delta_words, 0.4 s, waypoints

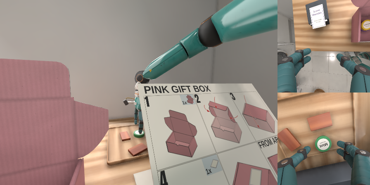R 2 211 469, -6 100 4, -13 -5 99, 70, tips 0 -44 146, 12 43 147, -12 43 147. L -442 46 -74, -23 96 16, 96 20 22, 68, tips 0 43 145, 12 -42 147, -12 -43 147. Base. Head -43 5. Camera 266, 0 10 100, 100 0 0

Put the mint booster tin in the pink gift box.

R left 1 down 37 away 2 tipnear 3 tipright 1 close 1t500500500i500500500m500501500 L right 0 open 1t500500500i500500500m500500500 B500500500
